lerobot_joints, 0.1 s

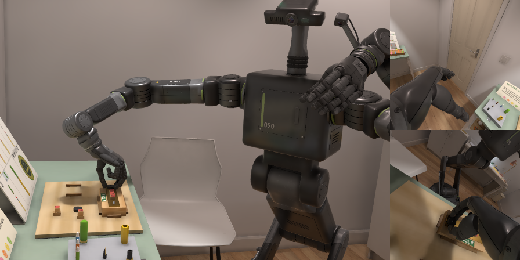R joints 82 65 -94 73 118 -99 -130, 389 -427 840, 0 0 -100, -73 69 0, 19, tips 15 29 124, 23 63 125, 7 62 126, -10 40 64, -21 39 58. L joints 76 58 -27 125 64 -91 95, 469 226 1210, 43 -60 -68, -86 -50 -10, 96, tips 15 12 123, 21 -106 124, 4 -106 125, -13 -107 122, -28 -104 102. Torso joints 267. Camera 1345 562 1320, -80 -56 -21, -59 81 7
{"right_j1.pos": 82.4, "right_j2.pos": 64.7, "right_j3.pos": -94.1, "right_j4.pos": 72.9, "right_j5.pos": 118.1, "right_j6.pos": -99.0, "right_j7.pos": -129.7, "right_grip.pos": 19, "right_thumb_x.pos": 14.8, "right_thumb_y.pos": 28.9, "right_thumb_z.pos": 124.2, "right_index_x.pos": 23.5, "right_index_y.pos": 63.1, "right_index_z.pos": 125.3, "right_middle_x.pos": 6.5, "right_middle_y.pos": 62.1, "right_middle_z.pos": 125.7, "right_ring_x.pos": -10.0, "right_ring_y.pos": 40.5, "right_ring_z.pos": 64.3, "right_little_x.pos": -21.4, "right_little_y.pos": 39.4, "right_little_z.pos": 57.5, "left_j1.pos": 75.7, "left_j2.pos": 57.8, "left_j3.pos": -26.7, "left_j4.pos": 125.3, "left_j5.pos": 64.4, "left_j6.pos": -91.0, "left_j7.pos": 94.7, "left_grip.pos": 100, "left_thumb_x.pos": 15.0, "left_thumb_y.pos": 12.0, "left_thumb_z.pos": 123.1, "left_index_x.pos": 21.1, "left_index_y.pos": -105.6, "left_index_z.pos": 124.2, "left_middle_x.pos": 4.0, "left_middle_y.pos": -106.2, "left_middle_z.pos": 125.3, "left_ring_x.pos": -12.6, "left_ring_y.pos": -106.9, "left_ring_z.pos": 121.5, "left_little_x.pos": -28.2, "left_little_y.pos": -104.4, "left_little_z.pos": 102.2, "t1.pos": 267.2}

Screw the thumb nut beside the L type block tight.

{"right_j1.pos": 78.9, "right_j2.pos": 72.9, "right_j3.pos": -90.8, "right_j4.pos": 78.2, "right_j5.pos": 124.9, "right_j6.pos": -84.2, "right_j7.pos": -108.2, "right_grip.pos": 3, "right_thumb_x.pos": 15.8, "right_thumb_y.pos": 38.4, "right_thumb_z.pos": 121.7, "right_index_x.pos": 22.7, "right_index_y.pos": 59.7, "right_index_z.pos": 124.4, "right_middle_x.pos": 5.5, "right_middle_y.pos": 56.7, "right_middle_z.pos": 123.2, "right_ring_x.pos": -10.0, "right_ring_y.pos": 40.4, "right_ring_z.pos": 61.4, "right_little_x.pos": -21.2, "right_little_y.pos": 39.3, "right_little_z.pos": 56.2, "left_j1.pos": 75.7, "left_j2.pos": 57.8, "left_j3.pos": -26.7, "left_j4.pos": 125.3, "left_j5.pos": 64.4, "left_j6.pos": -91.0, "left_j7.pos": 94.7, "left_grip.pos": 100, "left_thumb_x.pos": 15.0, "left_thumb_y.pos": 11.9, "left_thumb_z.pos": 123.1, "left_index_x.pos": 21.1, "left_index_y.pos": -105.6, "left_index_z.pos": 124.2, "left_middle_x.pos": 4.0, "left_middle_y.pos": -106.2, "left_middle_z.pos": 125.3, "left_ring_x.pos": -12.6, "left_ring_y.pos": -106.9, "left_ring_z.pos": 121.5, "left_little_x.pos": -28.2, "left_little_y.pos": -104.4, "left_little_z.pos": 102.2, "t1.pos": 267.3}
